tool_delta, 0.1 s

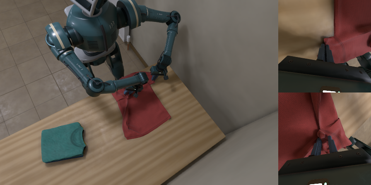R 16 1174 563, -42 91 -5, -90 -42 -13, 22. L 204 1186 690, -23 97 -10, -96 -24 -13, 3. Base. Camera 2010, 7 90 43, 100 -8 0

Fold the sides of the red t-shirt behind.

R499500497500500500500 L500500500500500500498 B500500500
